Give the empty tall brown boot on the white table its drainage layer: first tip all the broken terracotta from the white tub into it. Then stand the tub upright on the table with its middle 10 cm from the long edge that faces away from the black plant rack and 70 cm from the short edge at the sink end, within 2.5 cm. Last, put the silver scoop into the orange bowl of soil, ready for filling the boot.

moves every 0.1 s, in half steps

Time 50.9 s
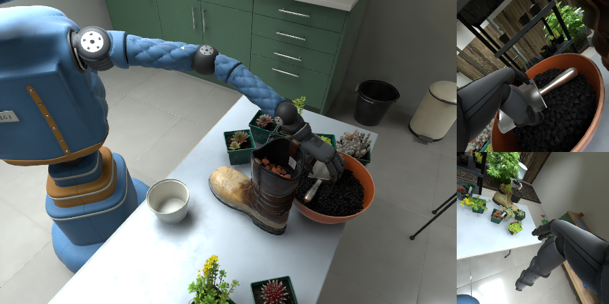C546 R367580364500600500524500403096t517487622i529606623m506607625r482607621e288556371 L568677396524595481425531558052t517487623i527417624m506421625r484419621e480617465

hold
hold
hold
hold
L494496501
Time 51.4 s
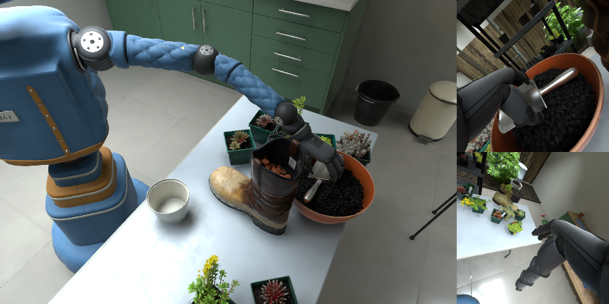C546 R367580364500600500524500403096t517487622i529606623m506607625r482607621e288556371 L568677396524595481425531558052t517487623i527417624m506421625r484419621e480617465

hold
hold
hold
hold
hold
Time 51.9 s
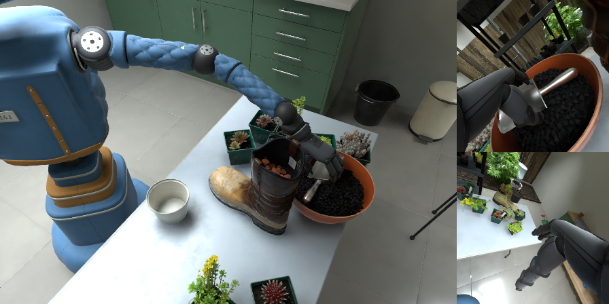C546 R367580364500600500524500403096t517487622i529606623m506607625r482607621e288556371 L568677396524595481425531558052t517487623i527417624m506421625r484419621e480617466

hold
hold
hold
Lt502478497i499511500m500507499r500502500
Lt501492501i500501501m500497500r499495501
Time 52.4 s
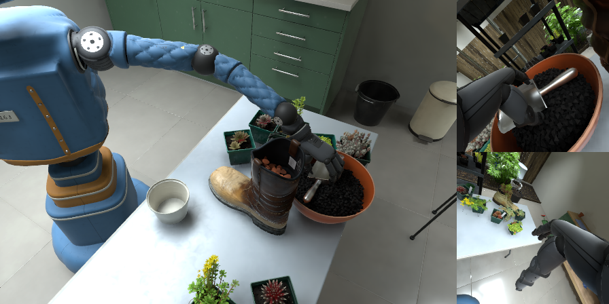C546 R367580364500600500524500403096t517487622i529606623m506607625r482607621e288556371 L568677396524595481425531558052t517487623i527416624m506420625r484419621e480617466

Lt500511502i501490501m500485500r499488501
Lt500518500i501487500m500484500r499487500
Lt501519499i501487499m500483499r499487499
Lt501515498i501492499m500492499
Lt500505500i500497500
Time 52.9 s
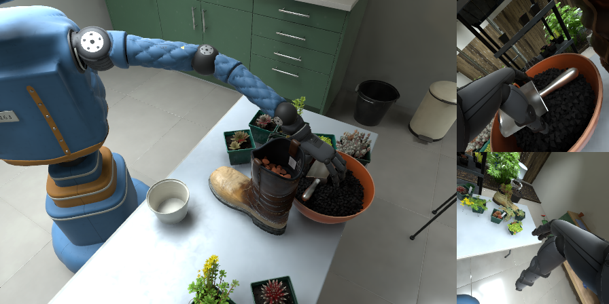C546 R367580364500600500524500403096t517487622i529606623m506607625r482607621e288556371 L568677396524595481425531558091t517508623i528400624m506401624r483402621e480617466

Lt500499500
L496482501i500501500
L494456503i500501500
L491432506
L485414507
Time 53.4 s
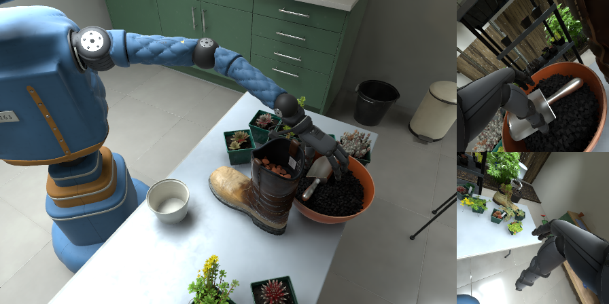C546 R367580364500600500524500403096t517487622i529606624m506607625r482607621e288556371 L567667396524595481425531558089t517506623i528401625m506401624r483401621e480613469

L479404508
L474400511
L466404512
L458408516
L457418518e493480540
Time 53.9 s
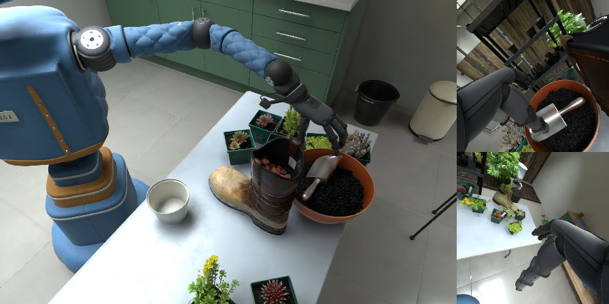C546 R367580364500600500524500403096t517487622i529606623m506607625r482607621e288556371 L559642400525595481425531558088t517506623i528401625m506401624r483401621e479603481

L459432518
L468454512
L483478507
hold
hold
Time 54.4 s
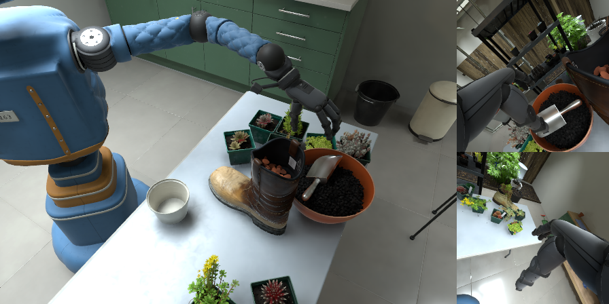C546 R367580364500600500524500403096t517487622i529606623m506607625r482607621e288556371 L554634402524595481425531558088t517506623i528401625m506401624r483401621e477601487

hold
hold
hold
hold
hold
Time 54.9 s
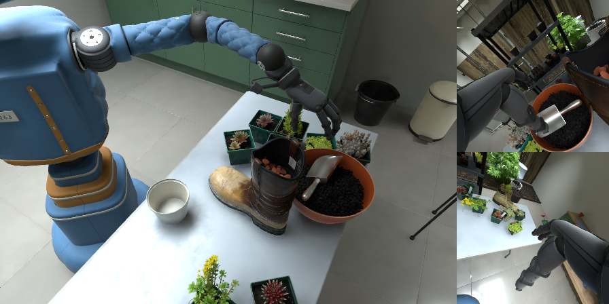C546 R367580364500600500524500403096t517487622i529606623m506607625r482607621e288556371 L554634402524595481425531558088t517506623i528401625m506401624r483401621e477601487

hold
hold
hold
hold
hold
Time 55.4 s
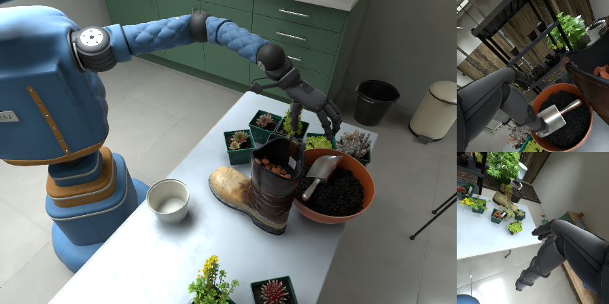C546 R367580364500600500524500403096t517487622i529606624m506607625r482607621e288556371 L554634402524595481425531558088t517506623i528401625m506401624r483401621e477601487

done
